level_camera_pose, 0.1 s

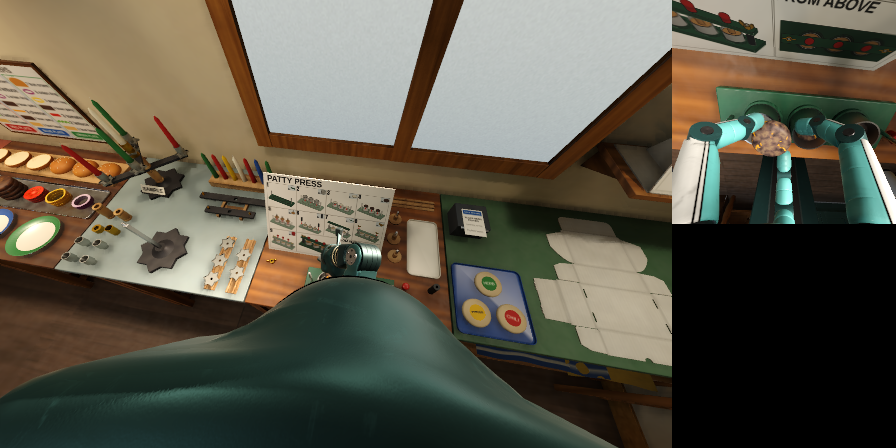R 6 709 234, 1 100 0, 83 -1 -56, 46, tips 0 -35 152, 20 12 149, -30 17 152. Base. Camera 797, 0 86 51, 100 0 0
R501677308501600500583499444046t500500500i500500500m500500500 B500500500

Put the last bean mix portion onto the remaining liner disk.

R497678308500600500586500450031t500508498m511494497
